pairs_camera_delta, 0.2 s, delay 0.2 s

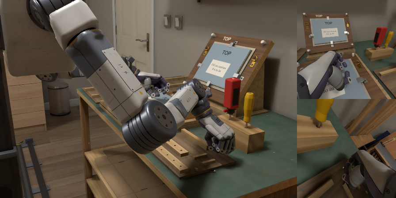R 229 179 995, 0 95 30, 84 16 -51, 0, tips 18 38 106, 19 52 108, 7 45 64, -10 41 58, -22 41 52. L 57 -11 1302, 45 87 -20, -85 36 -38, 5, tips 17 -32 106, 18 -61 108, 6 -44 74, -10 -40 66, -21 -39 59. Base. Camera 493, 0 -95 -30

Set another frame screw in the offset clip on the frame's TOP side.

R: position x=-13 y=-69 z=+9 rotation rx=+3.8 ry=-3.8 rz=-2.4 thumb thumb_x=+1 thumb_y=+3 thumb_z=-2 index index_x=+1 index_y=-3 index_z=-2 middle middle_x=+0 middle_y=+0 middle_z=+0 ring ring_x=-1 ring_y=+1 ring_z=-1 little little_x=+0 little_y=+0 little_z=+0 | L: position x=+1 y=-1 z=+1 rotation rx=+1.0 ry=+7.0 rz=+3.2 grip=-1 thumb thumb_x=+0 thumb_y=+0 thumb_z=+0 index index_x=+0 index_y=+0 index_z=+0 middle middle_x=+0 middle_y=+0 middle_z=-1 ring ring_x=+0 ring_y=+0 ring_z=+0 little little_x=+0 little_y=+0 little_z=-1
